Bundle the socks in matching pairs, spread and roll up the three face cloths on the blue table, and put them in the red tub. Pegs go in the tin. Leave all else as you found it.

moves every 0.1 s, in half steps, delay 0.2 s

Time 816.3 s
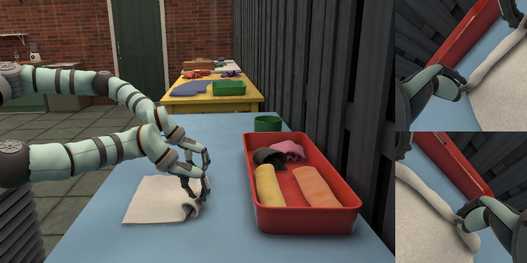C516 R498598431514599498598486491000t515536603i519549605m503549605e411552386 L501598475515599499402515510000t518465603i521451605m503454603e418534525

R531500497499500490500 L533500498500500489500i497516493
R527504499 L527504499
R518506499 L518508499500500500500
R510506499501500501500 L510508499500500503500
R503504500501500504500 L504504499500500503500
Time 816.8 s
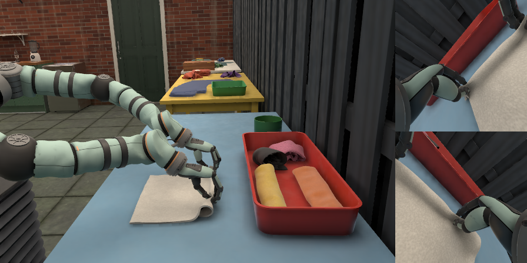C516 R508598430526597497596474491000t515536603i519549605m503549605e411550393 L510598474527596498404527510000t517465603i520451605m503454603e419537520

R497502497 L500502500500500503500
hold
hold
hold
hold
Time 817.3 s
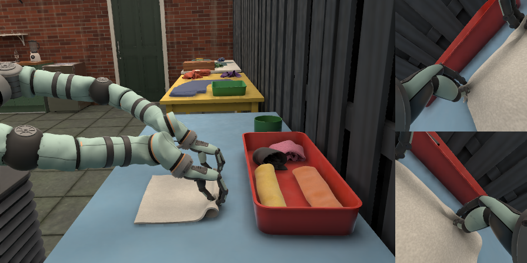C516 R510600430524597498597476491000t515536603i519549605m503549605e411548399 L512600474524597498403524510000t517465603i521451605m503455603e419538515

hold
L496498499
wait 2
R493498499500500503500 L493498499500500503500t499482492
R490500499500500506500t500513494i498489495m500495497 L492498500500500506500t498488495i497511495m501502499
R490500499500500506500t498499499i498499498m500501499 L492498500500500506500t496501500i498501498m501495501
R489500500500500506500t498493501i499501500m500502500 L492500500501500504500t496507502i498498500m500495502
R487500499500500506500t498485502i499507500m500508500 L492500500501500504500t496515502i498493500m500489502
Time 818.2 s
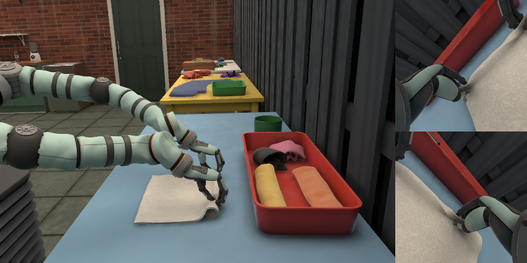C516 R510600430522597498597478491000t515536603i519549605m503549605e411548400 L511600474522598498403522510000t517465603i520451605m503454603e419538515

R489500497501500504500t498487502i499504500m500505500 L492498500500500506500t496512502i498497500m500494502
R489500497500500506500t498482502i499508500m500508500 L492500500500500506500t497518501i498492499m500490500
R489502497501500507500i500502500m500502500 L492500500500500506500t497513501i500498500m500498500
R490502499501502507500t499481501i500505500m500505500 L492500500500500506500t498518500i500495500m500495499
R490502499500502506500t499483501i500502500m500502500 L493502501500500506500t498515501i501498501m500499500
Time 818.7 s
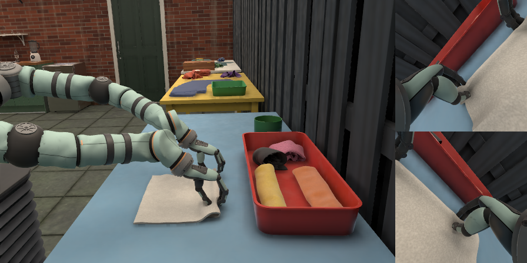C516 R508600431517598498598482491016t513527603i517556605m503556605e411547401 L510600474517598498402518510017t513473604i517444605m504443606e419538515

R487502499500500506500t499480500i500505500m500505500 L493502501500500506500t499517500i500495500m500496500
R487504499500500506500m500503500 L493502501501500504500t499515500m500497500
R490504499500500506500t500483500i500504500m500504500 L492502500501500504500t500515500i500496500m500495500
R490504499500500506500t500484500i500505500m500505500 L492502500500500506500t500514500i500495500m500495500
R490504499501500504500 L493502501500500506500
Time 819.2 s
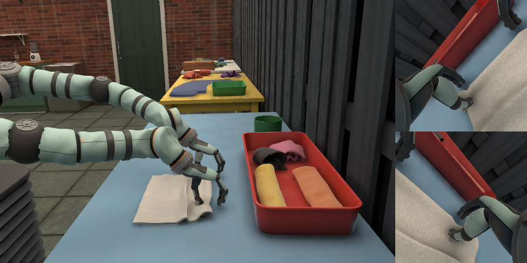C516 R507600431512599499599488490037t513513603i517562605m503562605e412546403 L509600474512599499401512510037t512487603i518438605m503438605e419538514

R489504497501500504500t500491500 L493502501500500506500
R489504497499500504500t500495500 L493502501501500504500t500505500
R489502497499500504500t500498500 L493500501501500504500t500502501
Rt500500501 Lt500499501
Rt500501501 Lt500498501
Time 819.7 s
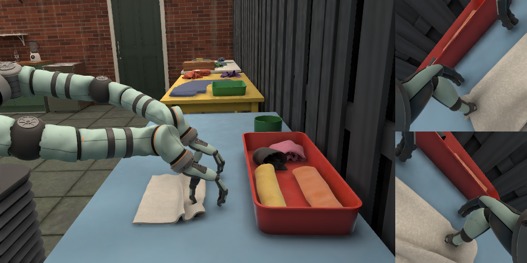C516 R506600431506600499599494490052t513502604i517567605m503567605e412545405 L507600474506600499401506510052t512497604i518433605m503433605e419537514

Rt499503501 Lt500496500
Rt499504500 Lt500495500
Rt499505500 Lt501494500
Rt499506500 Lt501494500
Rt500507500 Lt500494500
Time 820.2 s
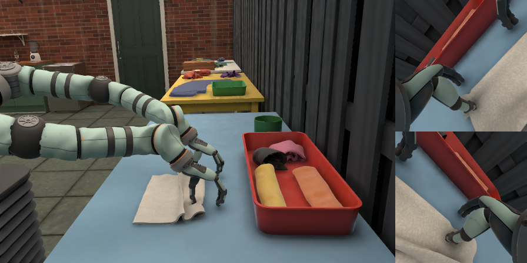C516 R505600431505600499599495490050t513505605i517567605m503567605e412544405 L507600474505600499401505510049t512495604i518433605m503433605e419537513

Rt500508500 Lt500494500
Rt500508500 Lt500494500
Rt500507500
Rt500507499 Lt500496500
hold
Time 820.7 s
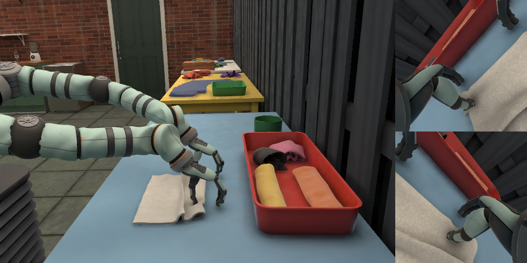C516 R505600431505600499599495490046t513509605i517567605m503567605e412544405 L507600474505600499401505510044t513489604i518433605m503433605e419537513

hold
Rt500503500
hold
R496496499t500503500i500496500m500495500 L497496500t500499500i500502500m500501500
R494488497t500506500m500498500 L497486500t500494500i500504500m500502500
R494478497t500501500i500498500 L496476501t500498500i500502500
R490466496501500499500t500503500i500497500m500499500 L493466501t500496500i500503500m500502500
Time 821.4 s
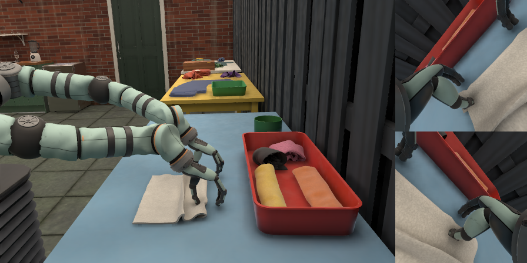C516 R505599431505600499599495490038t512515604i517565605m503565605e412544405 L507600474505600499401505510040t513487604i518434605m503434605e419537514

R482464496t501511498i500492499m500495499 L486464500t501488498i500509499m500505499
R473472496501500501500t500501500i500499500m500499500e503500460 L476472496t500498500i500502500m500501500e501478513
R463480494500498503500t500496501m500500501 L465480493501498501500t500503500i500499500m500501500
R452486492m500501501 L452484492
R441488489501498504500 L442488487500498503500
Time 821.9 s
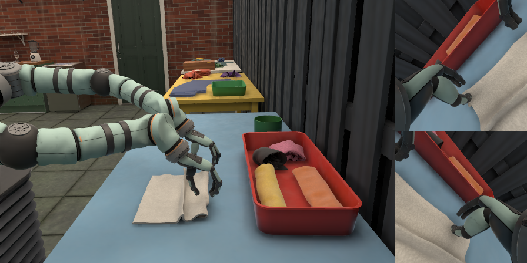C516 R502593431505600500599495490027t513521603i517560605m503562605e413545394 L504593474505600500401505510027t513479604i518440605m503437605e419531519

R433490487501496504500 L435492486500496506500
R433494487 L432492486
R436496487501498504500 L436494487500498503500
R439498490500498506500e486510460 L439498487499498504500
R438502492500498506500 L439502487500498506500
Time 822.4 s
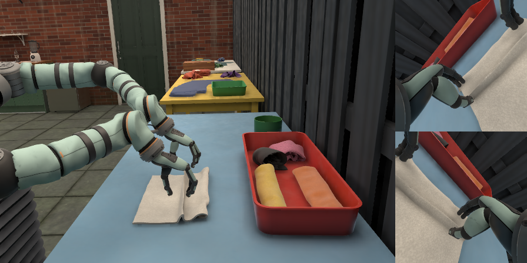C516 R485591428504600500600496493034t513516605i517562605m503563606e409552376 L488591471503600500400503507034t513484604i518438605m503437605e418525528

R436508490 L436506487e499492507
R438510489501500504500 L436510487501500504500e499494504
R445512490500498506500 L443512489
R450514493 L450514490500498503500
R462518496 L462520493
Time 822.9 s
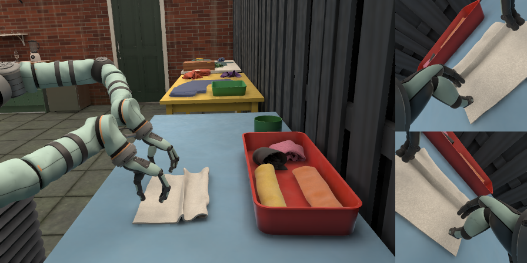C516 R467593425501600501600499494034t513516605i517562605m503563606e403557363 L470593467501600500400501506034t513484604i518438605m503437605e416523533

R479520499500500503500 L477520497500500503500
R487520501 L486520500
R493518501 L492518500
R494512500 L494512500
R496504499 L497504500
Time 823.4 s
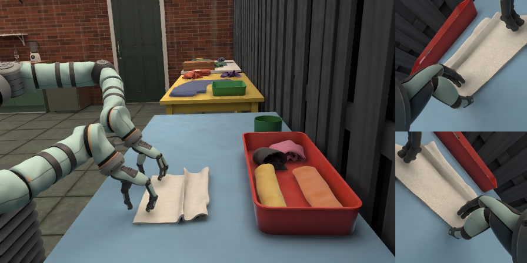C516 R462598424499600501600501495034t513516605i517562605m503563606e401560361 L464598467499600500400499505034t513484604i518438605m503437605e416525533

hold
hold
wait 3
L500496500
hold
hold
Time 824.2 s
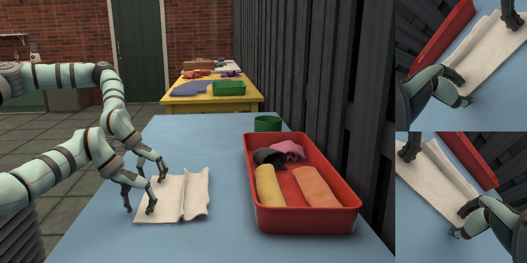C516 R461600424499600501600501495034t513516605i517562605m503563606e400561360 L464600467499600500400499505034t513484604i518438605m503437605e416526533

hold
R499500501 L497500500
R497502503499500501500 L492502500500498503500
R489502503 L486502500
R482500501 L482500501500500500500
R475498500 L475498503
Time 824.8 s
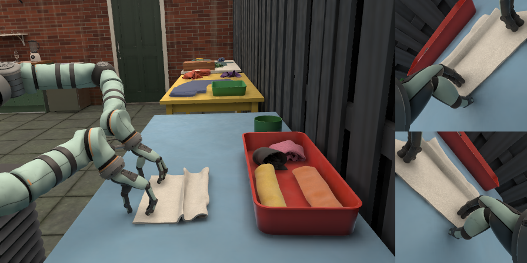C516 R461600425498600500600502495034t513516605i517562605m503563606e400561361 L463600466498600500400498504034t513484604i518437605m503437605e416527533

R469498503 L469498500
R467498502m501499500 L469498500
R467500502 L467498502500500500500
R467498502 L467498502
R467498502500500500500i501500501 L469498503e499496504
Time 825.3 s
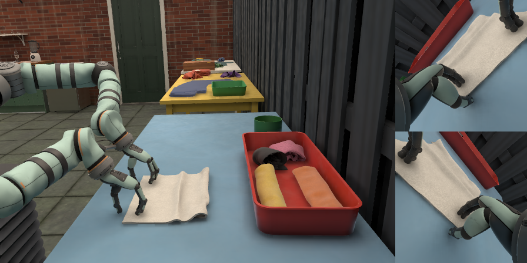C516 R454601425498600500600502495034t513516605i517563605m504563605e398562359 L456600467498600500400498505034t513484604i518437605m503437605e415527535

R469500503 L469498503500500500500m500500501e500494500
R470498501i501500500m500500499 L469498500
R467498502e496500493 L469498500
R467500502500500500500 L467498502
R467498502 L467498502500500500500
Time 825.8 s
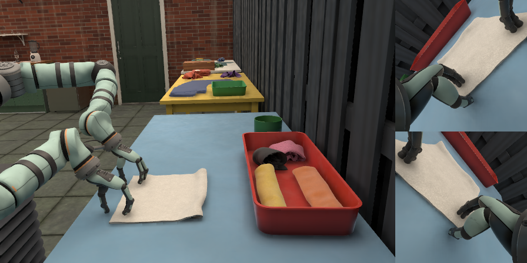C516 R446601425499600500600501495035t513516605i518563606m504563605e396564357 L448600467499600500400499505034t513484604i518437605m503437606e415525536

R467498502i499499500 L467500502
R467498502m499499501 L467498502
R469498503499500499500 L467498502m500500499
R470498501 L469500500500500500500
R469498500 L470498501
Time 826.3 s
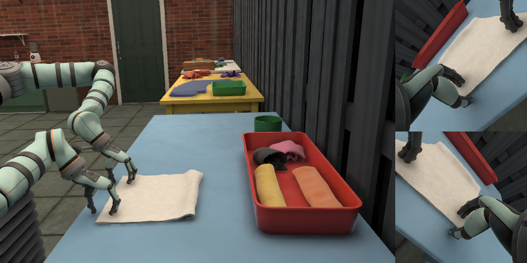C516 R437601426499600500600501495035t513516605i518563606m503563605e394566355 L439600468499600500400499505034t513484604i518437605m503437606e414526537

R467500502 L467498502
R469498503 L469498500501500499500m500501500
R479492501500500497500 L477492500501500496500
R489486500500500494500 L489486500500500494500
R494486500 L494484500
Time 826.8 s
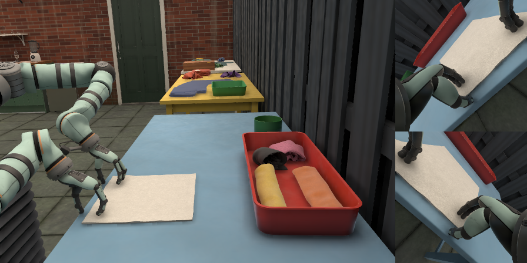C516 R430600426501600500600499495034t513516605i518562606m503562606e392568355 L431600468501600500400501505034t513484604i518437605m503437605e414527538

R496488501m500501500 L497488500500500497500
L497492500m500499500
R499494501
L500496500
hold
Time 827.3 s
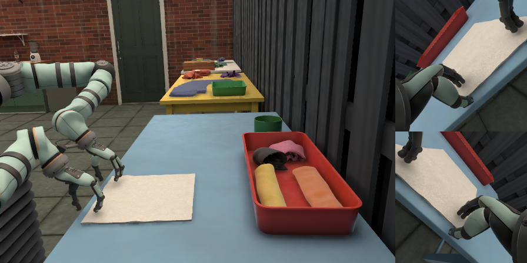C516 R429598426503600500600497495034t513516605i518562606m503563606e392568355 L431598468503600500400503505034t513484604i518437605m503437605e414526538

R499498499
R501500499500498497500 L497500500
R503502500 L497504500
R503508500 L500508500
R501512499 L497512500
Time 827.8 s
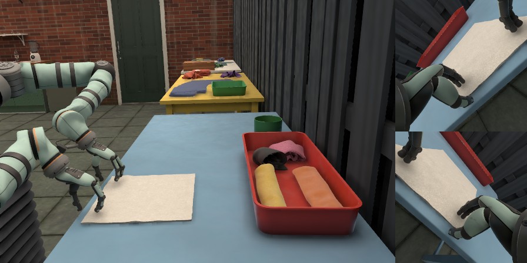C516 R429599426504600500600496495034t513516605i518562606m503563606e392568354 L431598468503600500400503505034t513484604i518437605m503437605e414526538

R490510499500500497500 L490510501500500497500
R477504500500500492500 L484504501500500494500
R472502503500500486500 L477502500500500489500e504512490
R470504501499500482500m501499500e487514499 L475504500500500480500e504520487
R472504500499500476500 L473504501499500476500
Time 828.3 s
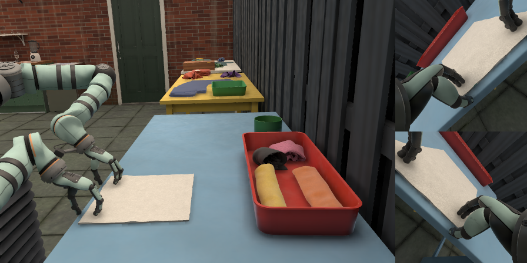C516 R427601426508600500600492496034t513516605i518562606m503563606e390570354 L429601468507600500400507505034t513484604i518437605m503437605e414529537

R473506501499500473500 L473504501499500473500e494556494
R476506501499500473500 L475506500499500470500m500501501e487576501
R480506503500500472500 L480506500499500470500e480584506
R483506503499500470500m500498499 L483506500499500470500e473584507
R484506501499500470500 L484506501499500470500e468582510
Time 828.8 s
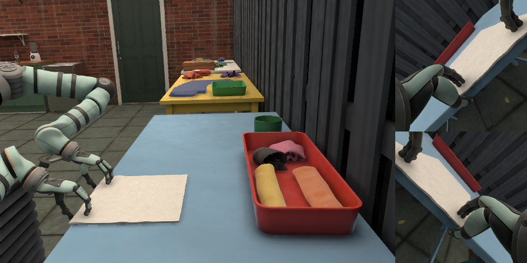C516 R421603426532595499595468496035t513516605i518563606m504563606e385575353 L423602468531595498405531505034t513484604i518437605m503437605e414541535

R484506501499500470500 L484506501499500470500e463574509
R486506500499500473500m499499500 L487506501499500470500m500502499e463566506
R489504500499500476500i501500499 L489504500499500473500e467552504
R490504501499500479500 L490504501499500479500e470542504
R492502500500500483500 L493504501500500483500
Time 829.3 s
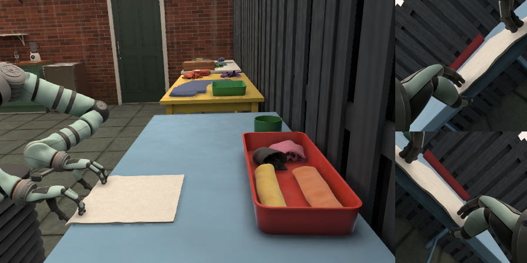C516 R419604427556583497583444496034t513516605i518563606m503562605e382579354 L421604468555583497417555504034t513484604i518437605m503438605e405562538

R494502500500500489500 L494502500500500489500
R497500500i499500501 L496500499500500494500
hold
hold
Ri500499500m501499500
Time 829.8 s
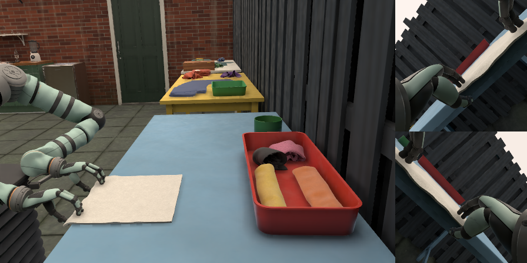C516 R418605427565576497576435496035t513516605i518563605m503563605e381580355 L420605468564577497423564504034t513484604i518437605m503438605e400569538

Lm500501500
Rt500505500i500494500m500495500 L499496501t500496500i500505500m500505500
R501496499m500495500 L501496501e494502506
R503494500t500505500i500494500m500495500 L503494500t500496500i500505500m500505500e493506507
R503494500t500505500i500493500m500494500 L503494500t500496500i500505500m500505500e496504504
R503496500t500505500i500493500m500494500 L503496500i500505500m500506500e496502504
R503496500t500504500i500492500m500494500 L503496500t500497500i500506500m500506500e496500504
R501496501t500504500i500491499m500494499 L503494500t499496500i500506500m500506500e496500504
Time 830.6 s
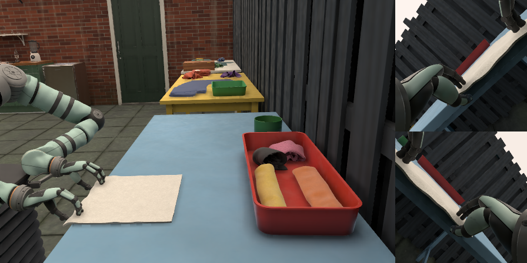C516 R418604427565576497576435496024t513522605i518558606m503558606e381580355 L421604469564577497423564504024t513479604i518442605m503442606e399570540

R503496500t500505500i500491499m500493499 L503494500i500506499m500506499e496502504
R503496500t500505500i500495499m500493499 L503496500t500496500i500507499m500507499e496502504
R503496500t500506500m500494500 L503496500t500496500i500506499m500507499e496502504
R503496500t500506500m500494500 L503496500t500496500i500505500e496502504
R503496500t500506499m500493499 L500496500t500496500i500505500m500506499e496504504
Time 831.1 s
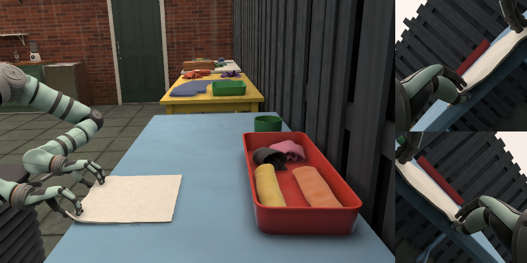C516 R420603426565576497576435496009t513529605i518551606m503550606e382579354 L422603468564577497423564504011t513474604i518450605m503450606e397571541

R503496500t500506499m500493499 L503494500t500496500i500506500m500506499e496504504
R503496500t500506500m500498499 Lt500495500i500507499m500507499e496502504
L503496500t500495500i500507498m500506499
R500498500t500507499 L500498500t500493500i500507498m500507500
Rt500506498i500496499m501495499 Lt500495499i499504499m501503499
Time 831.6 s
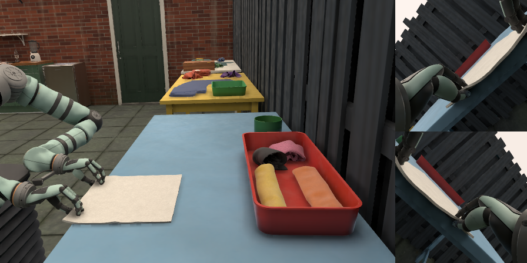C516 R421602427565576497576435497002t513534605i518550606m503546606e382579354 L423602468564577497423564504003t513471605i518454606m503455606e396572542

Rt501511497i499491498m501492498 Lt501489496i498508497m501505497
Rt501513496i499490497 Lt501484494i498512495m501507496
Rt501515495i499490497m500491497 Lt502483494i499512495m500508496
Rt501516494i500490496m500491496 Lm500508497
hold
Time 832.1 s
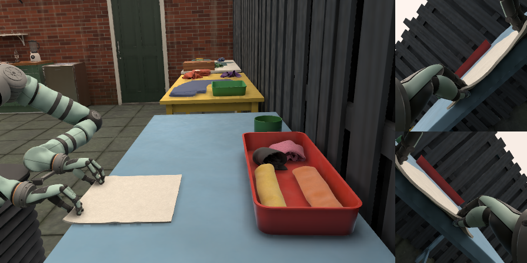C516 R421602426565576497576435496000t513535606i518548606m504546607e382578354 L423602468564577497424564504001t512470605i518456606m503457606e396572542

Rm501491496
Rt501516495 Lt502485495
hold
R500496500500500503500i498491497 L499500501500500503500
R500494500500500506500 L500496500499500507500
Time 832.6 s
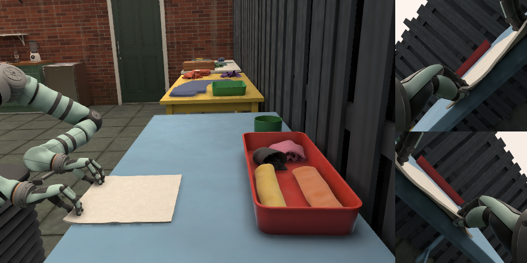C516 R421602426565576497576435496000t513535606i519547606m503546607e382578354 L423601468564577497424564504000t511468605i520457606m502457607e396572542

R501488501500500511500 L500492500500500511500
R503482500500500517500i499490497 L501486501500500517500
R503480500501500521500e508490497 L501482501500498523500
R504480499501502527500e508490500 L504480501501498527500
R507480499501502530500t501517494m500491496e507494501 L507482501501500530500
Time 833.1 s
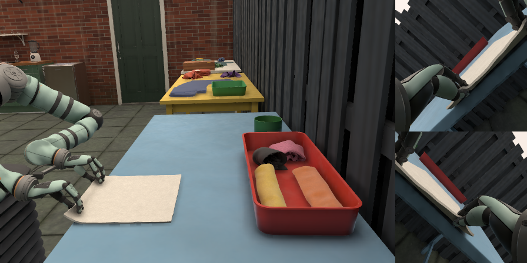C516 R421600427556583497583444496000t513535606i517546606m503546607e383578354 L423600469555583497417555504000t511468605i520458606m502458606e396570543

R508482500502500533500e508494503 L508482500501500530500
R511484500502500533500 L511482500503500531500
R513484499501500530500 L513484499502500533500
R513486499501500530500i500491496 L513486499500500531500e521466501
R513490499502500533500 L514488500501500530500
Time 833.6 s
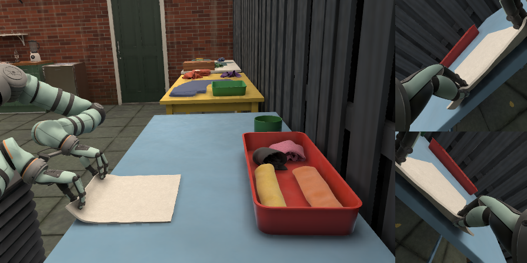C516 R423596427529596498596471495000t513535606i517546606m502544607e385577355 L425596469529596499404529504000t511469605i520458605m502458606e399566544

R514492497502500533500e520482506 L514490500503500531500
R516492499501500530500e524476504 L514494500502500533500
R514494500501500530500 L516496499502500533500
R516496499503500531500 L516496499500500531500
R516496499503500531500 L517496500500500531500
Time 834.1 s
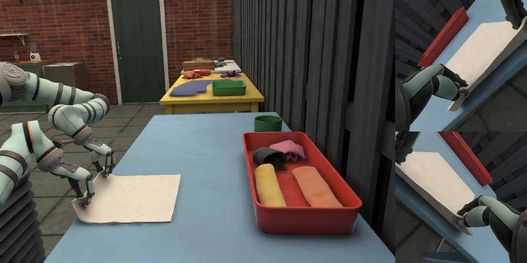C516 R427594426500600500600500495000t513535606i519546606m502544607e389573357 L429595468499600500400499504000t511469605i520458605m502459606e404557544

R517496500500500531500 L517496500501500530500
R518496499500500531500 L517496500501500530500
R518498499501500530500 L517498500502500533500
R516498499503500531500 L518498499502500533500
R516498499503500531500 L517498500501500530500
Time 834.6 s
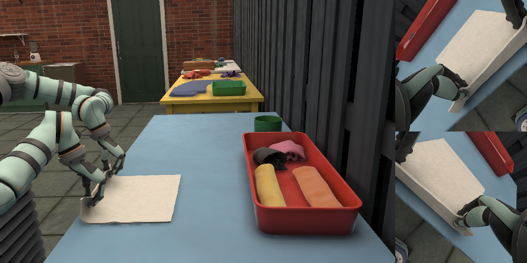C516 R431594426467594501594533495000t513535606i519546606m502544607e397566360 L433595468466594502406466504000t511469605i520459605m502459606e408551541

R517500497501500530500e516488521 L517500500501500530500
R517502497501500530500e516492524 L517504500500500531500
R517506500503500531500 L516506499500500531500
R516510499501500530500 L516510499501500530500
R514510497501500527500 L514510500501500527500
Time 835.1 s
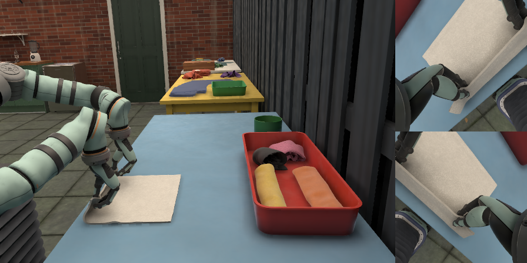C516 R435595426442582503581558496000t513535606i519546606m502543607e401562364 L437595468442581502419442504000t511469605i520459605m502459606e411549537

R513508499501500524500 L511510500500500523500
R508506500501500518500 L508506500500500517500
R503504500500500511500 L506502500501500513500
R501502499499500507500 L503500500500500508500
L499500501
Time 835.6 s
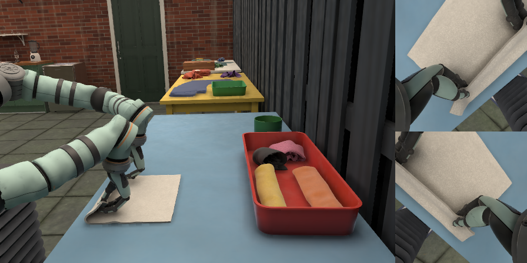C516 R439598426425566504566575497000t513535606i519546606m502543607e405559370 L441598468425566503434425503000t511469605i520459605m502459606e414548529

hold
hold
hold
hold
Rt500515495i499492497m502494497 L499494499501502499500t503486495i497507497m501504497
R499494499t500509497i499494498m501496498 L499490499t502490497i498503498m501501498
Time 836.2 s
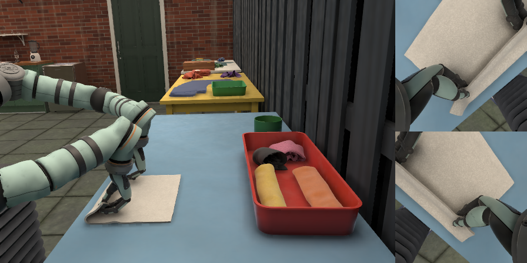C516 R439598426423564503564577497000t513535606i519546606m502543607e405558371 L441598468423564503436423503000t511469605i520459605m502459606e414549527

R499492499501500499500t499498499i499501500m501504499 Lt502500499i499493500m501493499
Rt499500499i499498500m500500499 L499494501500500497500t502498499i499497500m501496499
R497496500500500497500t499495498i499503499m501506498 Lt502504500i499492500m501492500
Rt499490498i499507499m501510499 Lt501507500i499490500m500492500
Rt499490498i499509499m501511499 L497496500m500494500
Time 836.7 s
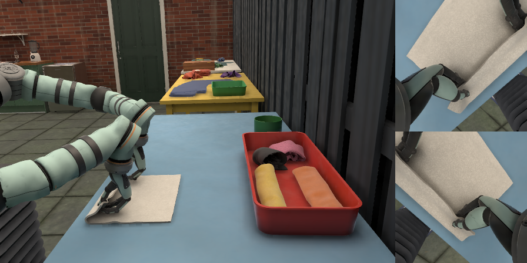C516 R439597426424565504565576497000t513533605i518547606m503545606e405558371 L441597468424565504435424503002t512468604i518454605m503454605e415548527

Rt500494500i500505500m500505500 L499496499500500497500i500497500
Rt500499501m500500501 Lt500501500
hold
Ri500499500
Rm499500500 Li500501500
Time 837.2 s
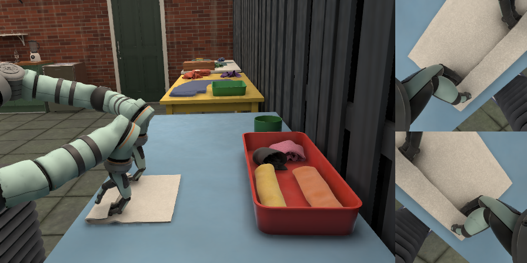C516 R439597426424565504565576497017t512524604i517554605m504554605e405558371 L441597468425566504434425503016t513475605i517446605m504447605e414548528

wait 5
R504496499500502497500 L503496500
R513494499499502496500 L511496500500500497500
R518494499499500493500 L520494500500500494500
R521490499500500492500t500497500i500503500m501503500e501504516 L521490499500500492500t500503500i500497500m500497500
R517484500500500486500t500492500i500508500m501508500 L516484499500500486500t500508500i500491500m500491500
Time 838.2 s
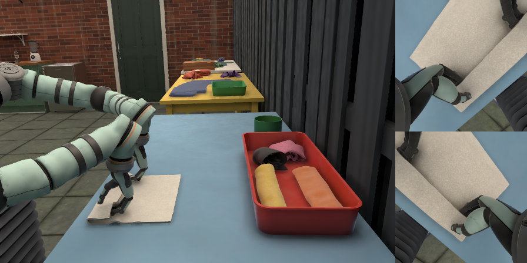C516 R441597425426567504567574496015t512525605i517553605m503553605e406558371 L443597468426567504433426503015t513475605i517447605m504447605e415548527

R508478500499500479500t500490500i500510500m500510500 L510478499499500479500t500510500i500490500m500490500e497502508
R501466499499500473500 L503468500499500473500
R497462500497500469500 L497462500499500470500
R492472500497500466500m500501500 L492472500498500467500
R484486501498500467500 L484486501498500467500
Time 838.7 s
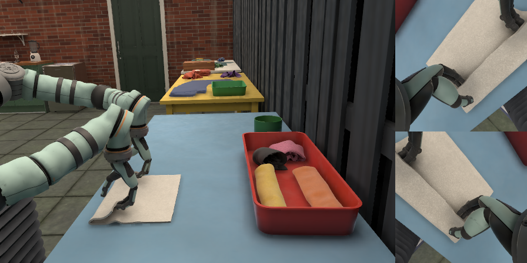C516 R445592425440580503580560496035t512516605i517563605m503563605e405558370 L447592467440580503421439504035t513484605i517437605m503437605e414546529

R473494501497500469500e479528479 L470492501498500467500
R462496502497500469500e476530479 L459496502498500467500
R456496502498500467500 L453498502498500467500
R456498502498500467500 L452498503498500467500
R462502502497500469500 L459502502499500470500
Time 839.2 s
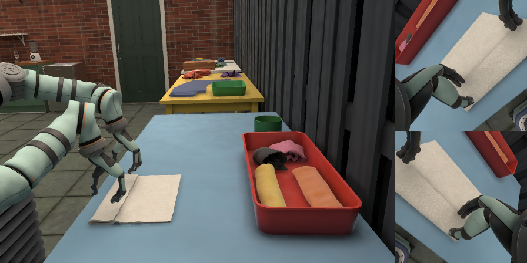C516 R440590426468595501595532495036t512515605i517564605m503564605e400562363 L441590468468595502405468504036t513485605i517437605m503436605e411547539

R469506503499500470500 L469506500499500470500e483528511
R477512503500500475500 L476510501499500473500
R483514500499500479500 L482514501500500477500
R486512500497500483500 L489512500500500483500
R490508501499500487500 L490508499500502489500
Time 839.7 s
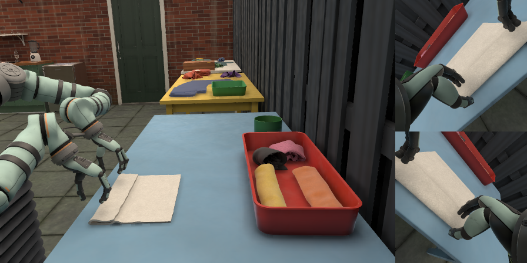C516 R432592426496600500600504494036t512515605i517564605m503564605e393569358 L433592468496600500400496505036t513485605i517437605m503436605e406552544

hold
hold
hold
R501498499t500501500i500499500m500499500 L504498499t500499500i500501500m500501500
R507498499 L510498499
